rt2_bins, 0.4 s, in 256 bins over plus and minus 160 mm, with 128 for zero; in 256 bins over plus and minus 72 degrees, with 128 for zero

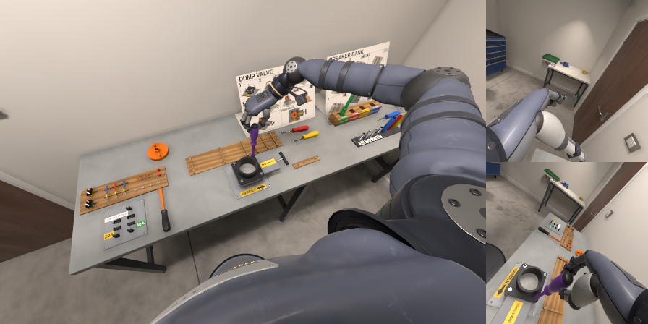R 527 -239 1125, -3 9 -100, 15 99 8, 20, tips 13 30 123, 24 66 125, 6 63 125, -11 43 56, -22 42 51. L 399 406 1462, 74 40 -54, 48 -88 0, 96, tips 15 12 123, 21 -106 124, 4 -106 125, -13 -107 122, -28 -104 102. Base. Head -22 57. Camera 115 -24 1617, 50 -21 -84, -38 -93 0

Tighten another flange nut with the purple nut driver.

0 128 126 128 128 128 77 242 128 128 128 128 128 128 128 128 128 128 128 128 128 128 128 128 128 128 128 128 128 0 128 128 128 128 128 128 128 128 128 128 128 128 128 128 128 128 128 128 128 128
